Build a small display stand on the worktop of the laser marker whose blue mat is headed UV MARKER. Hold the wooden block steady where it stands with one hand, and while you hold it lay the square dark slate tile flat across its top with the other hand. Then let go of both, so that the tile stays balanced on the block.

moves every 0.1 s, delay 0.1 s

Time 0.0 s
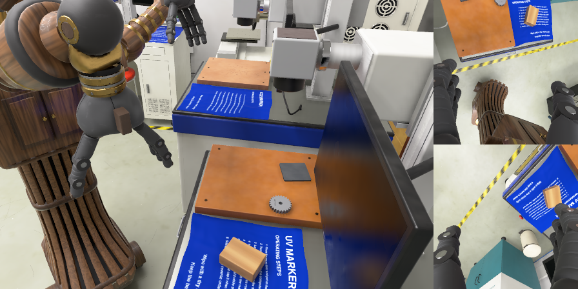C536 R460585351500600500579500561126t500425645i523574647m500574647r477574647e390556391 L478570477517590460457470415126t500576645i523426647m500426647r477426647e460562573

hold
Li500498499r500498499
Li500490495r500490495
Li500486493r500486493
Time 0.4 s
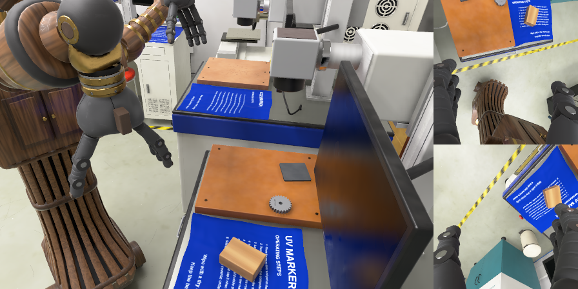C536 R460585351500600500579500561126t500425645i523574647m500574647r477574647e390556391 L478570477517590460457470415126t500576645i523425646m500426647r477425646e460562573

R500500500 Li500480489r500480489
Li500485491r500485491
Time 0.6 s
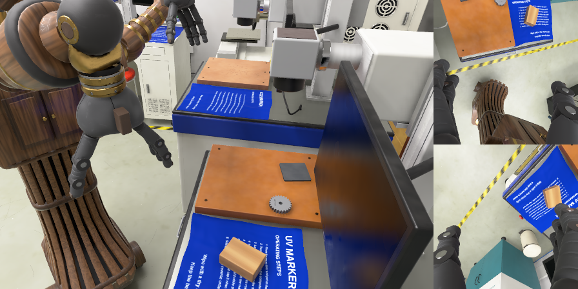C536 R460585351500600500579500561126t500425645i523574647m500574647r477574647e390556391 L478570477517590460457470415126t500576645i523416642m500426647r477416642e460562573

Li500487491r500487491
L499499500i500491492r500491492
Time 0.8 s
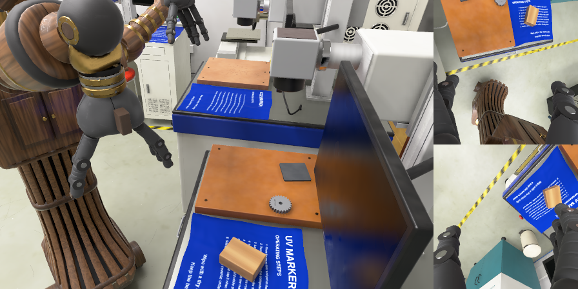C536 R460585351500600500579500561126t500425645i523574647m500574647r477574647e390557391 L478570476517590460457470415126t500576645i523405636m500426647r477405636e460562573

hold
hold
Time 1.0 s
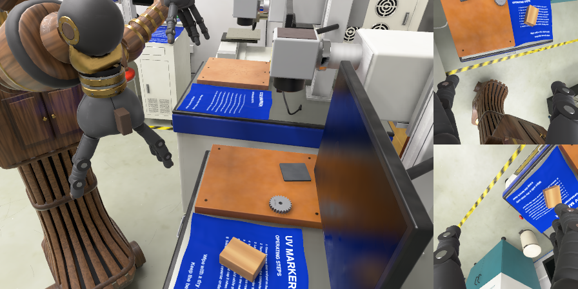C536 R460585351500600500579500561126t500425645i523574647m500574647r477574647e390557391 L478570476517590460457470415126t500576645i523400631m500426647r477400631e460562573

Ri500503499r500503499
Ri500511495r500511495 Li500499500r500499500
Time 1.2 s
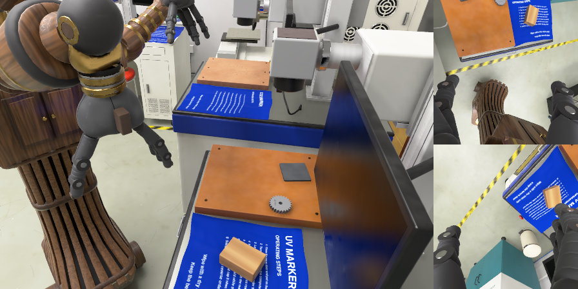C536 R460585351500600500579500561126t500425645i523574647m500574647r477574647e390557391 L478570476517590460457470415126t500576645i523399629m500426647r477399629e460562573

Ri500517491r500517491 Li500500501r500500501
Ri500521487r500521487 Li500500501r500500501
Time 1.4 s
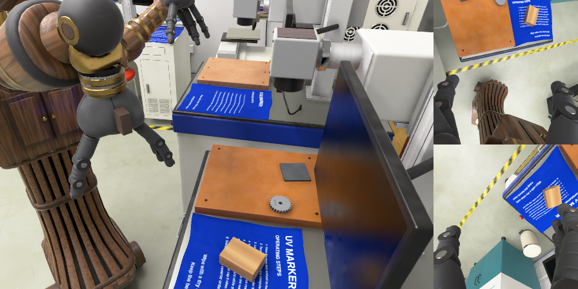C536 R460585351500600500579500561126t500425645i523579644m500574647r477579644e390557391 L478570476517590460457470415126t500576645i523397628m500426647r477397628e460562573

Ri500517489r500517489
Ri500512492r500512492
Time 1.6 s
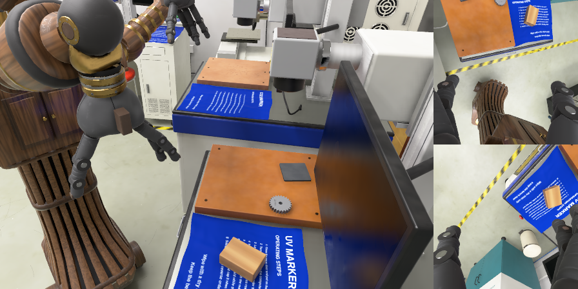C536 R460585351500600500579500561126t500425645i523592637m500574647r477592637e390557391 L478570476517590460457470415126t500576645i523397629m500426647r477397629e460562573

Ri500507494r500507494 Li500499499r500499499
Ri500504496r500504496
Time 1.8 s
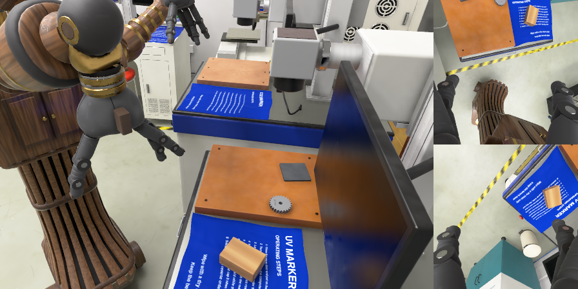C536 R460585351500600500579500561126t500424645i523600632m500574647r477600632e390557391 L478570476517590460457470415126t500576645i523399630m500426647r477399630e460562573

hold
R499501500e499499501 L500502500e501503500
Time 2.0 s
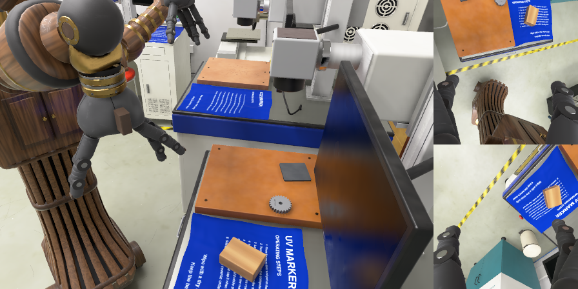C536 R460585351500600500579500561126t500424645i523601630m500574647r477601630e390557391 L478570476517590460457470415126t500576645i523398630m500426647r477398630e460562573

R499507500e499505501 L500507500e501509500
R500514500e500514500 L500514501e500515500
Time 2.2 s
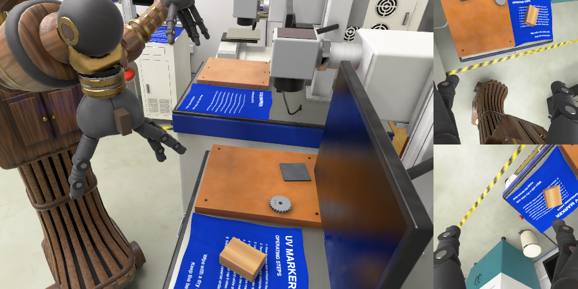C536 R460585351500600500579500561126t500424645i523602629m500574647r477602629e390556391 L478570476517590460457470415126t500576645i523398630m500426647r477398630e460562573

R500521500e498514502 L500520501e503523499
R500525501e498513504 L500525500e511532497
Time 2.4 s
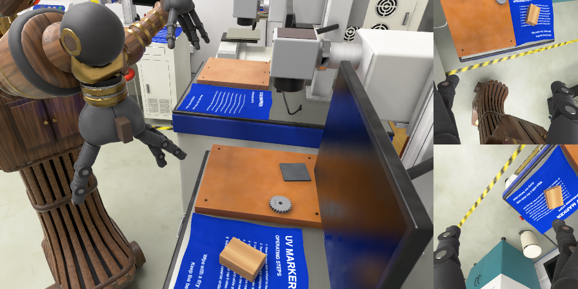C536 R460590351500600500579500561126t500424645i523602629m500574647r477602629e390559391 L478574477517590460457470415126t500576645i523398630m500426647r477398630e460566572

R500524501e499517502 L500525500e510530497
R500522501e500521500 L500523500e505525499
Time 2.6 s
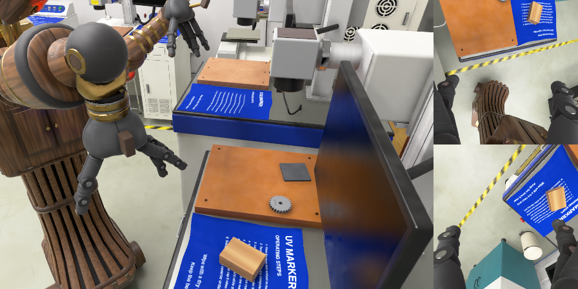C536 R460596351500600500579500561126t500424645i523602629m500574647r477602629e390562392 L478580476516590459457469415126t500576645i523398630m500426647r477398630e463573572

R499520500e500521500 L499520500e499520500
R498519500e500520500 L499518500e497517501
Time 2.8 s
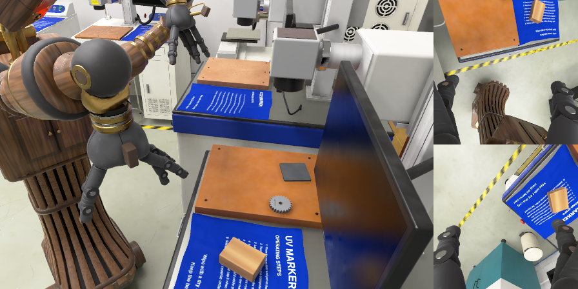C536 R460601351500600500579500561126t500424645i523602629m500574647r477602629e390567392 L478585476516590459457469415126t500576645i523398630m500426647r477398630e464579571

R498519500e500520500 L499519501e499519500
R499520500e500521500 L500520501e499520500
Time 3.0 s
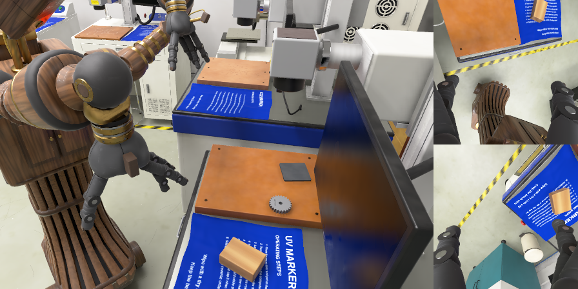C536 R460605351500600500579500561126t500424645i523602629m500574647r477602629e390571392 L478590476517590460457470415126t500576645i523398630m500426647r477398630e464583572

R500521501e500522500 L500521500e500521500
R500521501e500521500 L500521500e500521500
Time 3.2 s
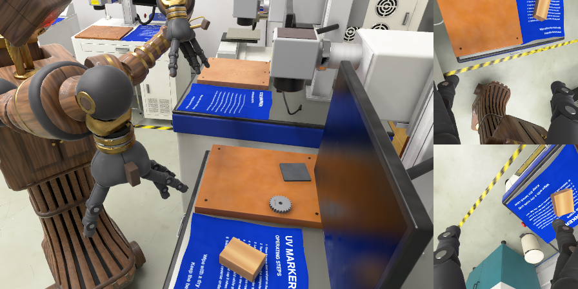C536 R460610351500600500579500561126t500424645i523602629m500574647r477602629e390576392 L478594477516590460457469415126t500576645i523398630m500426647r477398630e463588572

R499518500e500521500 L500517500e492513502
R499511500e502525497 L500511500e485503503
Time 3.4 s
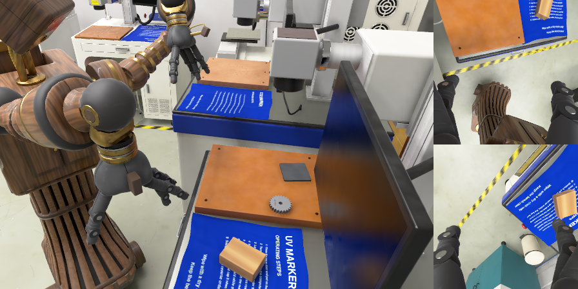C536 R460614351500600500579500561126t500424645i523602629m500574647r477602629e390581392 L478599477516590460457469415126t500576645i523398630m500426647r477398630e464593572

hold
hold
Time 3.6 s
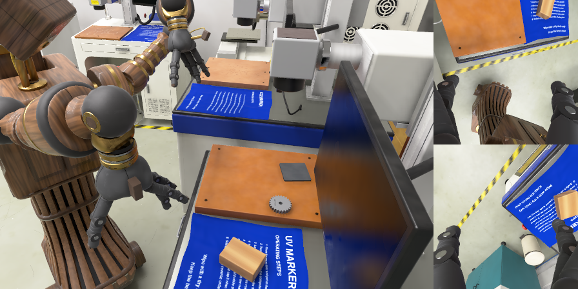C536 R460616351500600500579500561126t500424645i523602629m500574647r477602629e390586392 L478601477517590460457470415126t500576645i523398630m500426647r477398630e460593573

hold
hold
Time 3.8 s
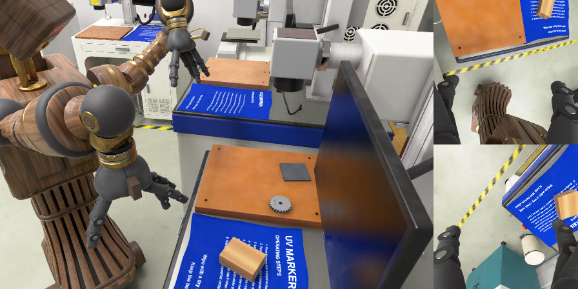C536 R460616351500600500579500561126t500424645i523602629m500574647r477602629e390587392 L478601476517590460457470415126t500576645i523398630m500426647r477398630e459593573

hold
R502503498501501498500 L502501499501502500500t500495500i500499499m500505500r500499499
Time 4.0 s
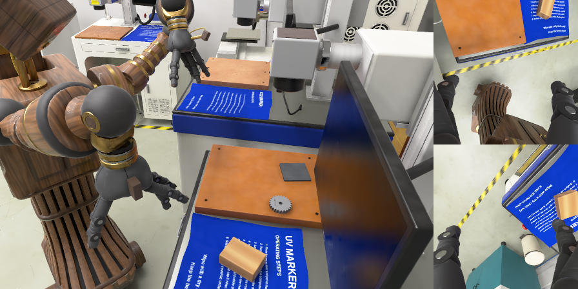C536 R460616351500600500579500561126t500424645i523602629m500574647r477602629e390587392 L478601477517590460457470415126t500576645i523398630m500426647r477398630e460593573

R505506496503503496500 L505504498502504499500t500488500m500512500
R509509492506506493500e503525484 L512508497503507498500m500512500
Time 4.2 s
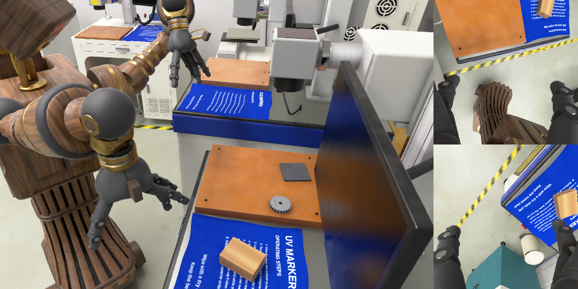C536 R461617351502600501580498560126t500424645i523602629m500574647r477602629e390587391 L479601476516590460456471415126t500573645i523399630m500429647r477399630e460593572

R512513488508508491500e502532480 L518511495505510498500t500496500m500501500
R514517487509509490500e499521482 L521514494506512498500t500497501i500501500m500506502r500501500
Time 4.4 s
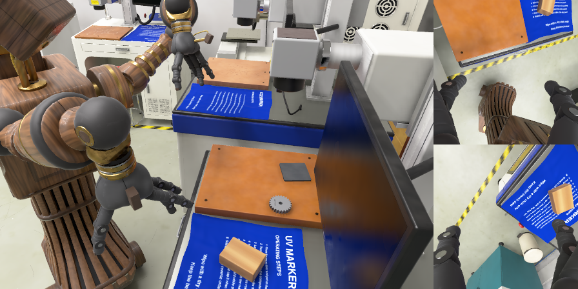C536 R463619349508599506583490555126t500424645i523603629m500574647r477603629e390592388 L482603476515591462450474418110t500565645i523399631m500438647r477399631e463595571

R513516488510510489500e498516483 L521515495506512497500t500500499i500498498m500502500r500498498
R512515490510510490500e496516485 L522515497505513497500t500498499m500503499
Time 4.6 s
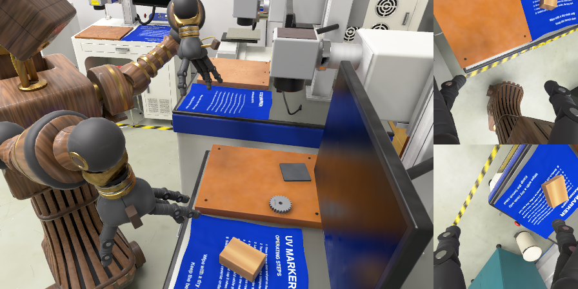C536 R466623346517598512585480548126t500424645i523603629m500574647r477603629e390596384 L487607474513593465442478422111t500566646i523401632m500437648r477401632e467596569

R512515492511511491500e498518487 L523516497505513497500t500497499m500501499
R512517494512511493500e498522489 L524517496505513496500t500498500i500497497m500502500r500497497
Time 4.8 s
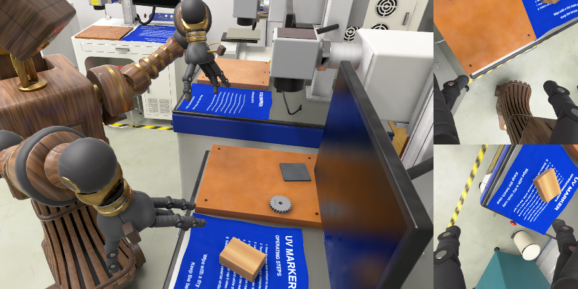C536 R469626344525595518587470539126t500424645i523603629m500574647r477603629e389600381 L492610473511594467433482428107t500564645i523400632m500440647r477400632e471598566

R512519497512511494500e500525489 L524518496505514496500m500500499
R511519501512512495500 L524518497504514496500t500498501i500498498m500505501r500498498
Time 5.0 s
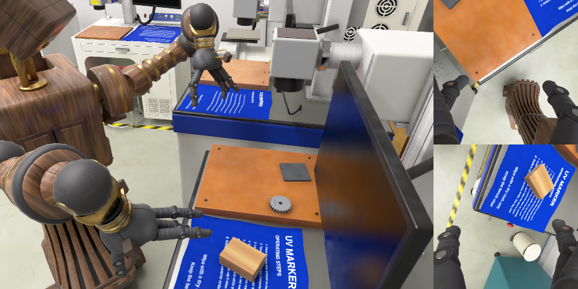C536 R472630343532592524588462528126t500424645i523603629m500574647r477603629e389605378 L497614472511595469426487434105t500563645i523400632m500440647r477400632e475602563

R511518505513512497500 L524518499504513496500t500499500m500499500
R513519507513511498500 L525518499505513496500
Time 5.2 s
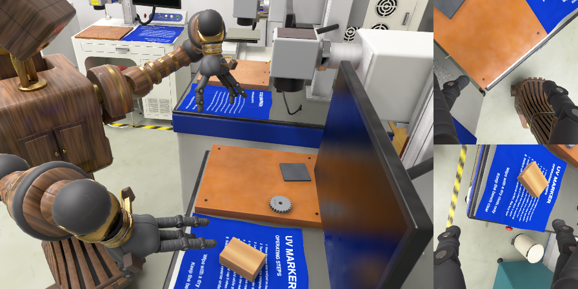C536 R475635344537588529589457516126t500424645i523603629m500574647r477603629e389612376 L503618472510595471419491443103t500562645i523401633m500442647r477401633e479606561

R513519508513511498500 L525519500505513496500
R512518509514511498500 L525518500504513496500
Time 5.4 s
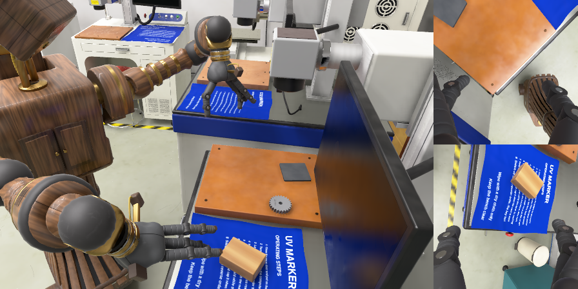C536 R478639345541584535589455504126t500424645i523603629m500574647r477603629e389615376 L509623472510596474413495451104t500562645i523401633m500440647r477401633e481608559

R512517508514511498500 L528518500503514496500e515529487
R512517507513511498500 L531518500502514495500
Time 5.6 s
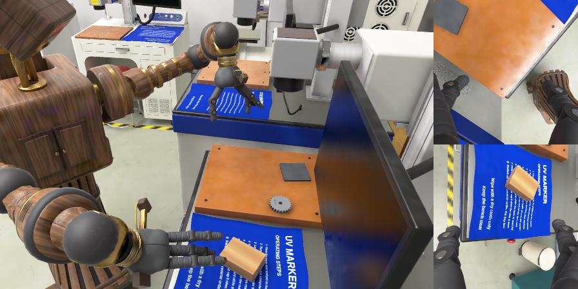C536 R481643347546580540588454491126t500424645i523603629m500574647r477603629e390620375 L514627472510596475408499460104t500562645i523401633m500440647r477401633e484612557

R513517507513511498500 L534518497500513495500e508517492
R512515506513510498500 L534517497498511496500e500497500
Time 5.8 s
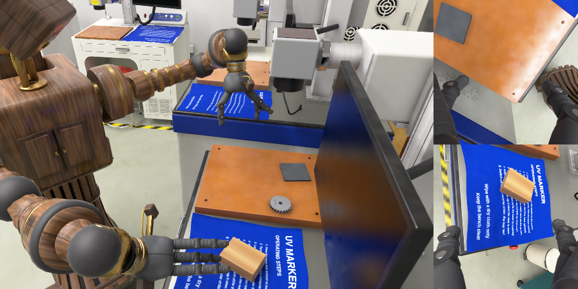C536 R484647349551575543586454479126t500424645i523603629m500574647r477603629e390626375 L522631471510596475404502471104t500562645i523401633m500440647r477401633e487619553

R510513505512510498500 L533515496497510496500e492472506
R510513506512510498500 L533513493496508497500e488454505
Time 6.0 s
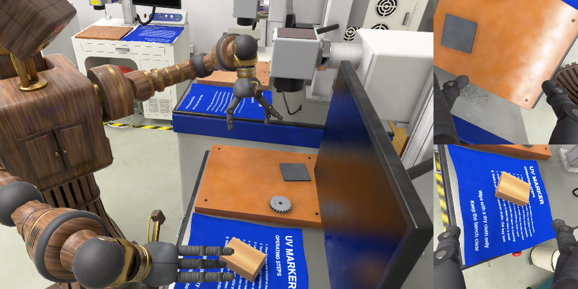C536 R487650350555570546583455468126t500424645i523603629m500574647r477603629e390630375 L529635470510596472402504479104t500562645i523401633m500440647r477401633e487619553

R511514507513509498500 L534513490495506498500
R512515507513509498500 L536515488494506499500
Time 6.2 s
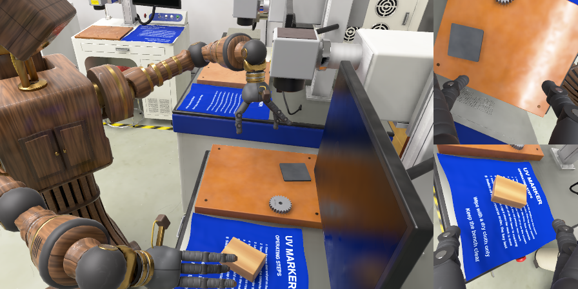C536 R489653352560564548580458457126t500424645i523603629m500574647r477603629e390635376 L537638468509595469401505485104t500562645i523401633m500440647r477401633e485609555

R513516508514510498500 L537518487494505499500
R514516509514510499500 L537520488494504500500
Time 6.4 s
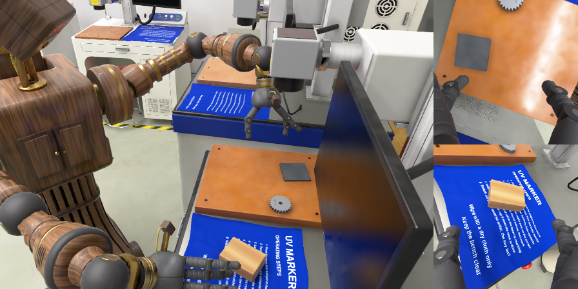C536 R492656353564558550576461448126t500424645i523603629m500574647r477603629e390639377 L545642466508593465401504490104t500562645i523401633m500440647r477401633e484599552

R513515509514510499500 L535522489494503501500
R513515510514511499500 L533525490494503501500
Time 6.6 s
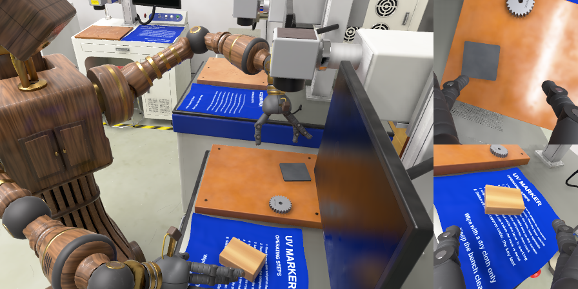C536 R495659355569552551571467438126t500424645i523603629m500574647r477603629e389644378 L553647463506592461400503493104t500562645i523401633m500440647r477401633e485592545

R513516509514511499500 L531528491495503501500
R512514508514509499500 L528528492496502501500
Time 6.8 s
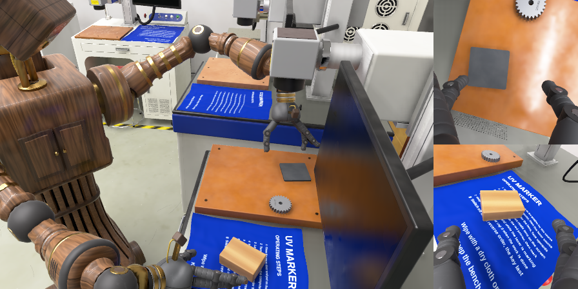C536 R498663357573546550565474429126t500424645i523603629m500574647r477603629e389650380 L560653461503591458400502496104t500562645i523401633m500440647r477401633e488588537

R510512507512508499500 L522525494497501501500
R507509505509507499500 L514519495498501500500
